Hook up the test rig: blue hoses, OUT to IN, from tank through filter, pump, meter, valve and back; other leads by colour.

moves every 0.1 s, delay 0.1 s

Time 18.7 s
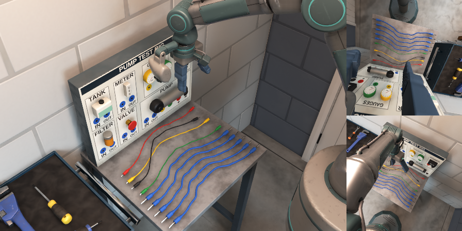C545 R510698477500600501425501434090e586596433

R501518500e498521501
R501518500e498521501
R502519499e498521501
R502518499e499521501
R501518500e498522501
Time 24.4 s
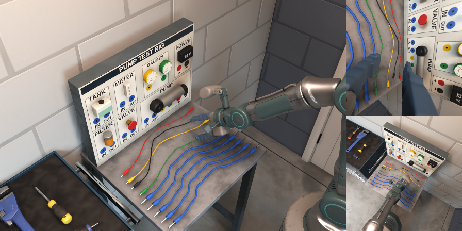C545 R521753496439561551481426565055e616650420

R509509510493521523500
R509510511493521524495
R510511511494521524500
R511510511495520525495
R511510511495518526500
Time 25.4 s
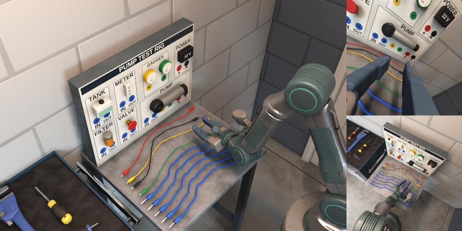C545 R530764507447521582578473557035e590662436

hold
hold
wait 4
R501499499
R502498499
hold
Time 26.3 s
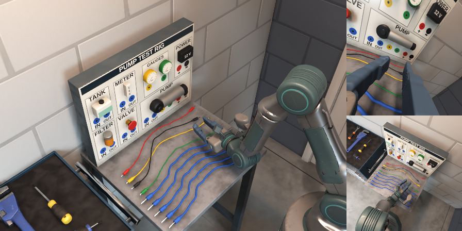C545 R531765508448517584582479554035e587664437

hold
hold
R501500502501504500500
R502501506503508499500
R502503509505514498500
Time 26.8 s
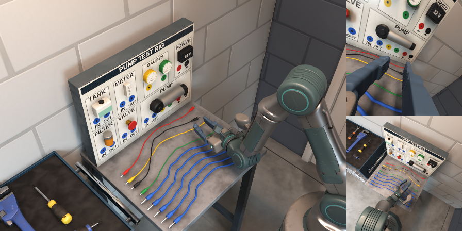C545 R531765509450516585583479552035e587664437

R503504512507519498500
R504505513508523498500
R505505513507524498500
R505504512506525499500
R505504511505525501503
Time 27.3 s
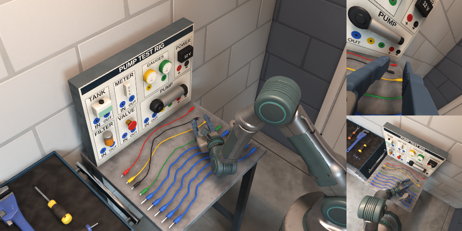C545 R533768516488506599595471513035e569677437

R505505510503525503503
R506505509502525504500
R505504508500525505500
R505505508499525506500
R505505507498524508500
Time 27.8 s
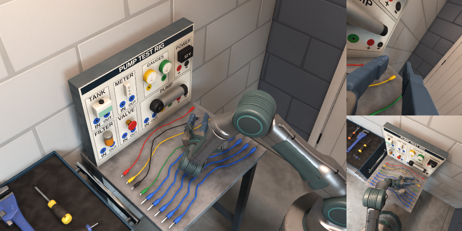C545 R534771521530503595593476471038e559688439

R504506507496523509500
R503506507495522510500
R501508508494522511500
R498511510493520511500
R494513513493517510500
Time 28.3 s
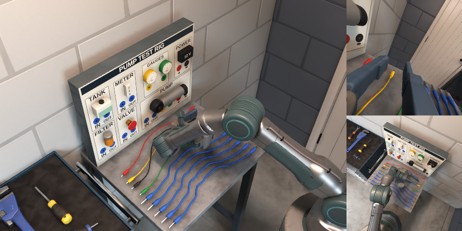C545 R535775525567518572574487434038e554699446

R491513514496510507500
R490512513499504503500
R492508509
R495505506
hold
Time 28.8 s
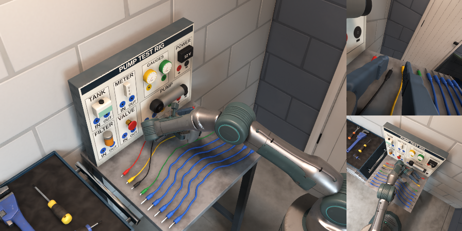C545 R530782532576530558563489423038e551713453

R501500501
hold
hold
hold
R499501505500497500483
R497504510500495500500
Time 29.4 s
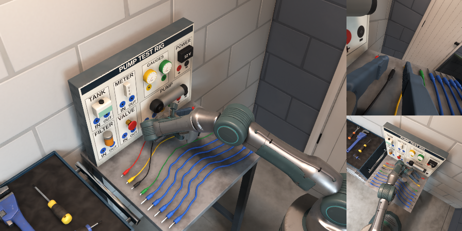C545 R530783533576529558563489423038e551714453

R497508510500495501500
R499510507500496501500
R500511503500497500500
R501510501
R501507500
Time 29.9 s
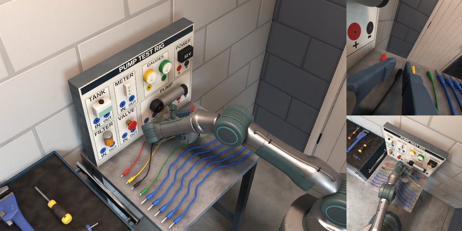C545 R528787537571529564569489428021e550716454

R502504500
hold
R502503500499500500479
hold
hold
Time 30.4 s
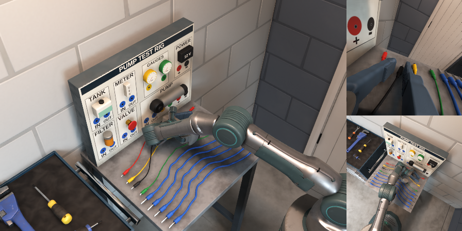C545 R528789537571529564569490428021e550718454

hold
hold
hold
hold
hold
R503497497
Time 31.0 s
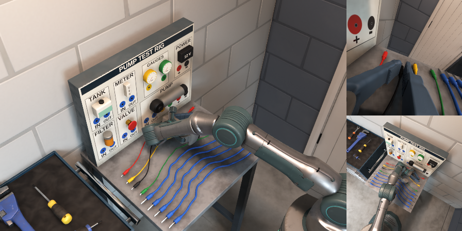C545 R528790537571529564569490429009e550718455

R506491495
R512478489499498498500
R518467483497497495500
R518457480497497495500
R513453482498497497500
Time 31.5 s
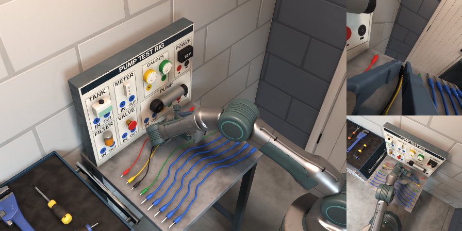C545 R533780531570528566571484432009e553707451

R506450485499497500500
R502449488500496503500
R501450490501497504500
R503459492502499505500
R508492498502503503500
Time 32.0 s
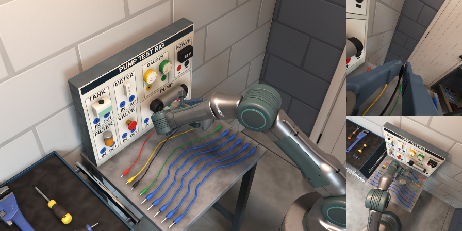C545 R535754524564530571576486437008e564684442

R514526505501507501500
R516544510500509499500
R517545509500509499500
R517543507500508500500
R515541507500507501500
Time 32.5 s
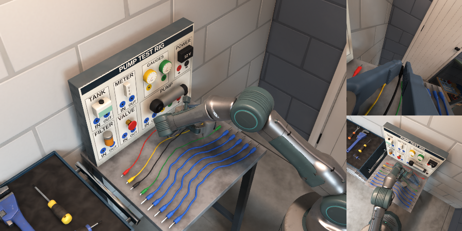C545 R542770527573530562567488427008e561691447

R511535506500506501500
R507528503501504501500
R504521501
R502515500
R501509499
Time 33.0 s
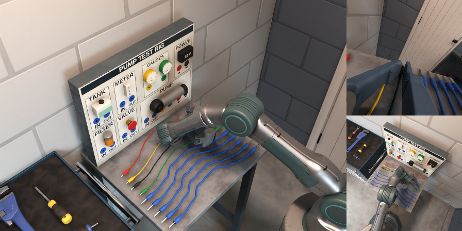C545 R546786529577530556561489422008e556704454

R501506499
hold
hold
hold
hold
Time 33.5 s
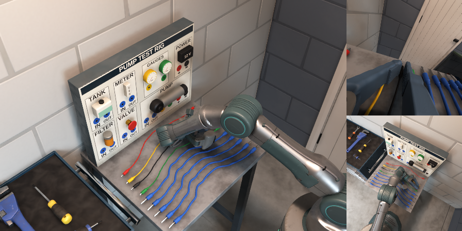C545 R546789529577530556561489422008e555706455

R502499500500500500510
R502498500500500500507
R502496499
R502494499500500500506
R502490499
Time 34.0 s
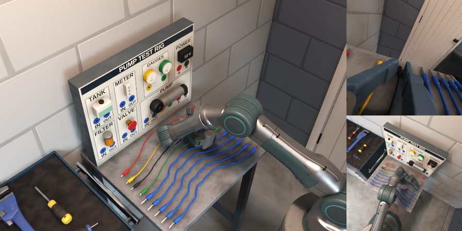C545 R546788529577530556561489422015e556705454

R502485500500500500510
R502481499
R502480498
R502486498
hold
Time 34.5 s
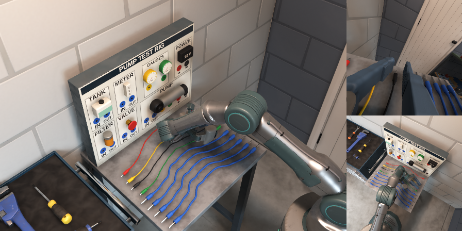C545 R546780529577530557562489422025e558700453

hold
hold
R498498505500496501500
R495497510500492501503
R490495516501486500500
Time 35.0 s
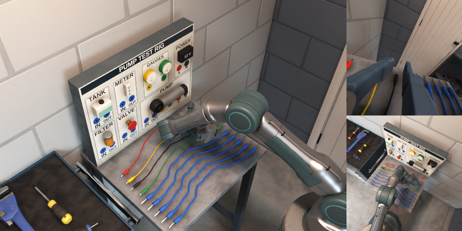C545 R545779530574530560565490424025e558699453

R485494522501480500505
R481494527501477500500
R480495529500477500500
R479500528499480500500
R479504525499485500500
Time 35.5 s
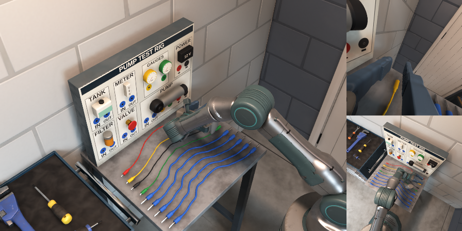C545 R534777545546530584589489455030e562693452

R482509520500491500500
R486510515
R491508510
R495504506
R499501502
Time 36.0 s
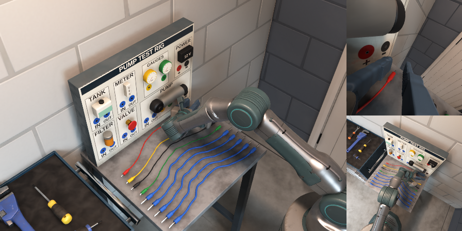C545 R527782552539529587592489462030e560699455

hold
hold
hold
hold
R498502500500499500492
R495505500
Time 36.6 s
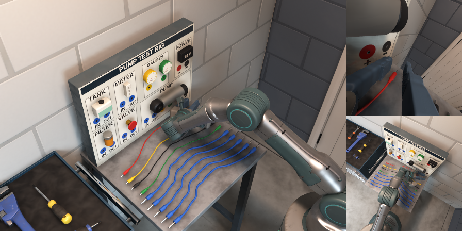C545 R527782553539529587592489463030e560700456

R494508500
R496509500
R499510500
R501509500
R501507500
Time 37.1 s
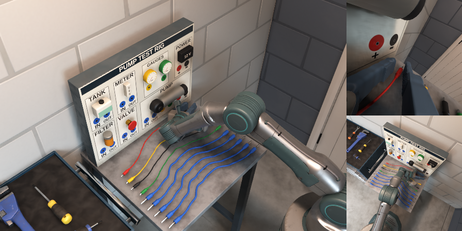C545 R524788553538529588592489463022e558704456

R501504500
hold
hold
R501502500499499500478
hold
hold
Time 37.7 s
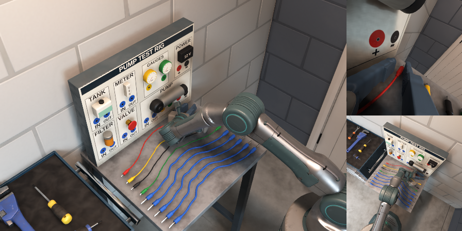C545 R524789553538529588593490464021e557705457

R502501499
hold
hold
hold
hold
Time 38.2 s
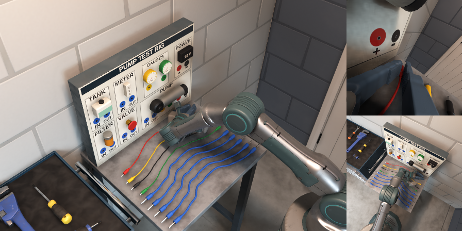C545 R524790553537530588593489464007e557705457

R502499499500501500510
R502499499500501500508
hold
hold
hold
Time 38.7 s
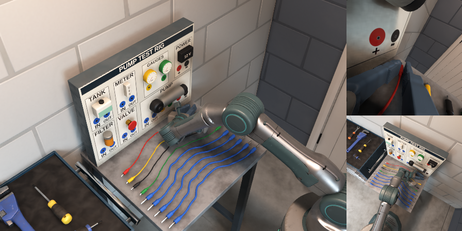C545 R525789553538529588592489463013e557705457

hold
R501501501
R501501503
R502502503500499500486
R502502503
R502503503
hold
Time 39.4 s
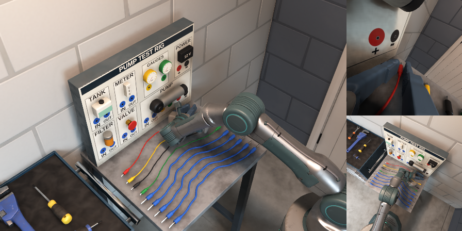C545 R524789553537529588593489464013e557705457

hold
hold
hold
hold
R502500500500500500510
R502498500500500500508
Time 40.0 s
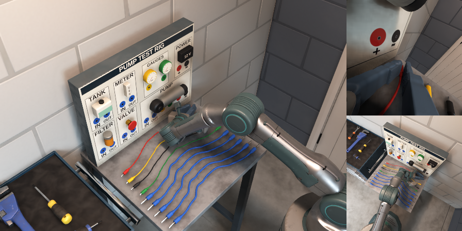C545 R524790553537529588593489464007e557706457

R502496500
R501494500500500501518
R502491500
R504487499500500500528
R507486497
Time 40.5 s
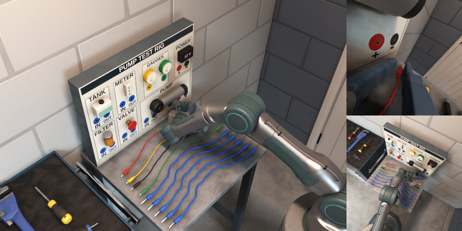C545 R524787553537529588593490464029e558704457

R508486497
R504489499
hold
hold
hold
hold
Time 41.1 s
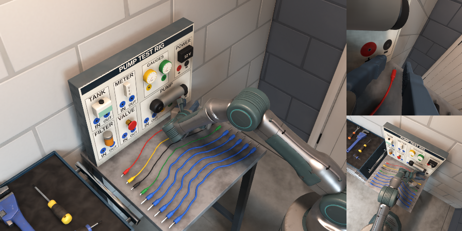C545 R527783552537529588593489464043e560699455

R498501503500499500474
R494504506500497500500
R494507507499497500500
R496510506499498500500
R499509502
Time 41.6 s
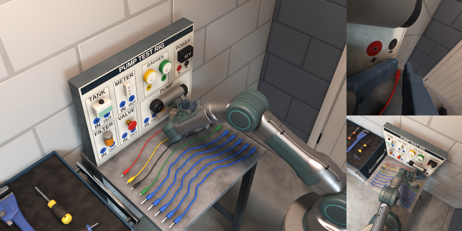C545 R524786555535530589594489467017e559701456

R500507500
R501505499
R501503499
R501501500
hold
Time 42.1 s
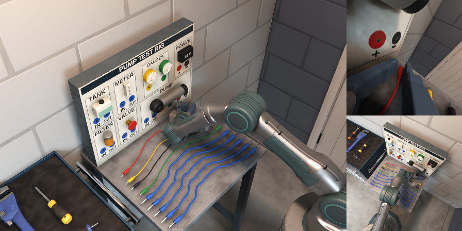C545 R524789555534530589594489468017e558704457

hold
R501500500500500500483
hold
hold
hold
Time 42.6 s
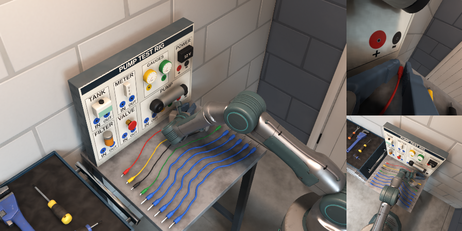C545 R524789555534529589594490468011e558704457

hold
R502499499
hold
hold
hold
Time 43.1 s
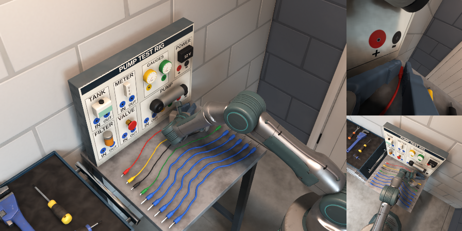C545 R524789555534529589594489468009e558704457

R503495498500499500500
R505490496500497499500
R506484495502490496500
R507481493503482493500
R507480492502477492500
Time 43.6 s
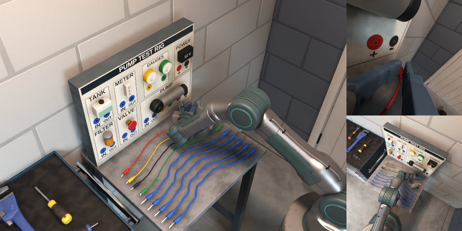C545 R526784553521526594597484482009e563695455

R505480491501475492500
R502481490500474493500
R498482488500473495500
R493482488499473496500
R488482488499473497500
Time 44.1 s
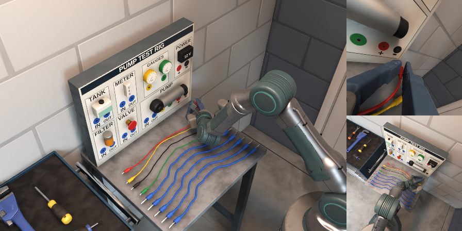C545 R526776547481525595593473525009e575681453

R483487490499474498500
R480494495499476498500
R480500505500482499500
R481503512500489500500
R485503512500494500500
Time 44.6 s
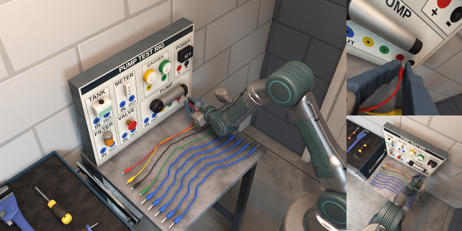C545 R517772545447528580574470560008e586674456

R491499508
hold
R500498500
hold
hold
hold
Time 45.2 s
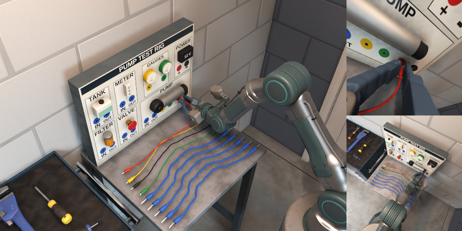C545 R513773549444528578572470562008e585676458

R499499500
R498499501501501501500
R497499503501502501500
R497499503
R497499503
R498499502
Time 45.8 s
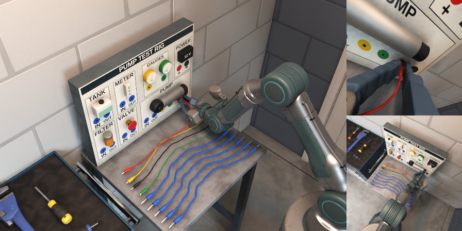C545 R512773550445526579574470561008e583678459

R498499502
R497498503
R496498503
R496498504
R496498504
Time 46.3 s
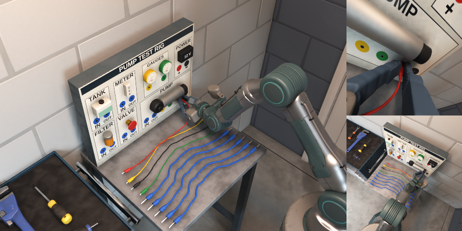C545 R510773551446527579574470561008e583679460

R500499499500500500500
hold
hold
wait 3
R501498499500500500510
R501498499500500500507
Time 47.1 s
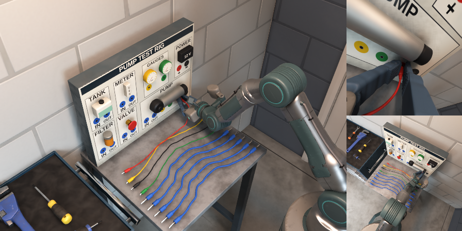C545 R510773552446527580574470560008e583679460

hold
hold
R500498499501499501500
R500498500504497503500
R500498501507493506500
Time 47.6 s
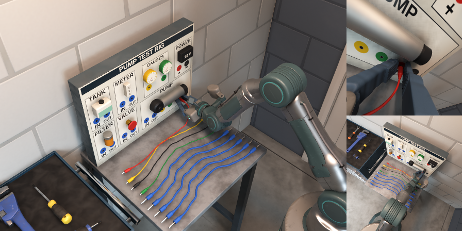C545 R510773552445525579574470561016e583679460

R500498501509491508500
R500499500509491509500
R500498498506494506500
hold
R500498499501499501500
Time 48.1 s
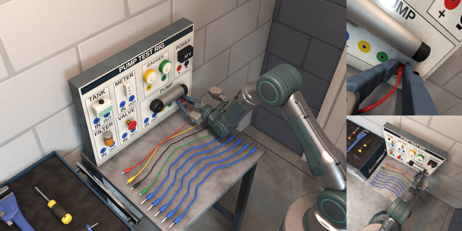C545 R510773552433508574569470566016e583685467

R500499499501500501484
R501499500500500500500
hold
hold
hold
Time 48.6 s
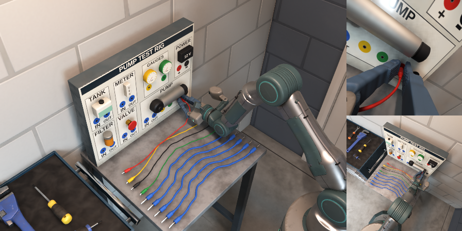C545 R510773552432508573569471567010e583686468

R499498500
R497498503
R494498505
R493498507
R492498508
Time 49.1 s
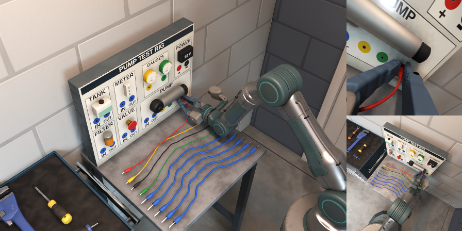C545 R509773552432509573568471567010e583686468

R492498507
R493498507
hold
hold
R498498503
R502498499500500500510
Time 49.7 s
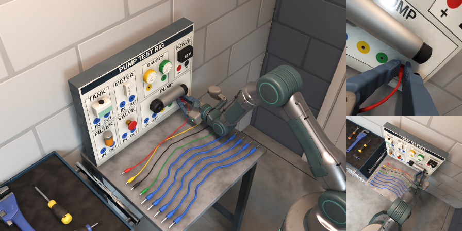C545 R508773553432509573568471567010e583686468

R503498499500500500506
R504497499
R506496496
R508496492
R514495485500503501500
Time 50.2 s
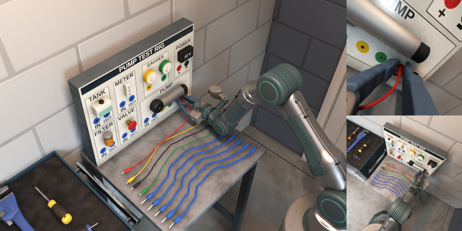C545 R510773553432509573568471567016e584685468

R519492480500508502500
R519490480501514502500
R518490483502520502503
R518492484503524502500
R520493484503525502509
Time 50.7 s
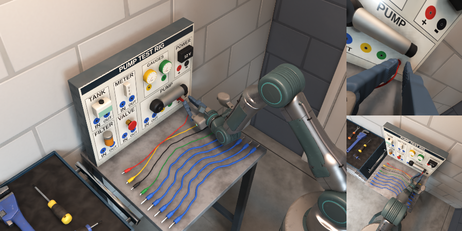C545 R518769544447506585581472552016e581680459

R521495484503526501500
R523497485502527500506
R523499485501528501500
R522499485501528502504
R520500486500528502500
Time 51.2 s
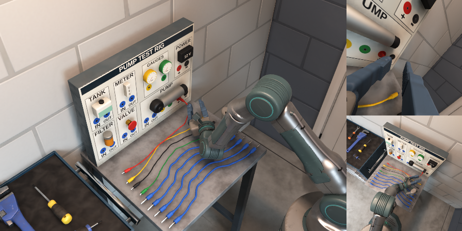C545 R530767536492502600596473508031e570682448

R519502488499527503503
R517504491498527505500
R516506494496527507500
R513507498495526509500
R511509500495525510500
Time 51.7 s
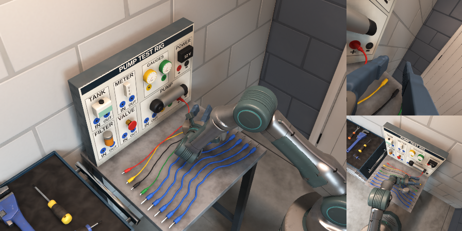C545 R539769531541506591590479461038e561689445

R508511503494524511500
R506514505494522511500
R505518505495517510500
R503521504496512507500
R501516503497506504500
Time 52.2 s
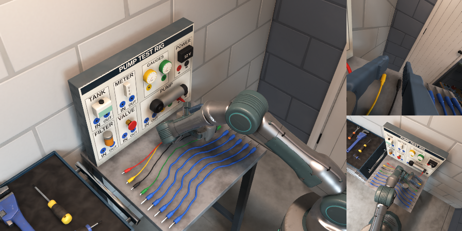C545 R542777533572526565569489429038e558699452

R501510502
R501503500
hold
R501499500
hold
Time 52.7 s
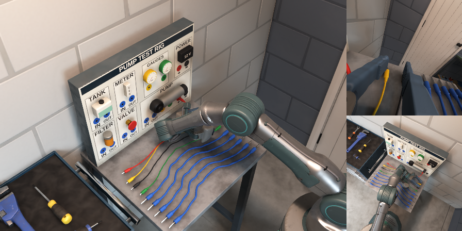C545 R542782533574530560566489425038e557703454

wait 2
R497501506500496500479
R492503512500491500500
R490504515500489500500
R491504514501490501500
R495506509500494501500
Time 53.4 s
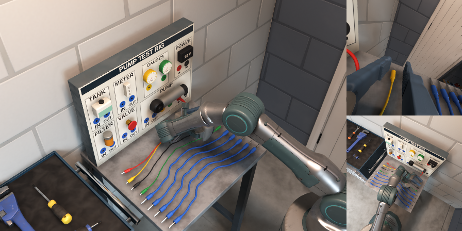C545 R539784539566529569574489434017e557704454

R499507503
R501508500
R502509499
R501508499
R501505500
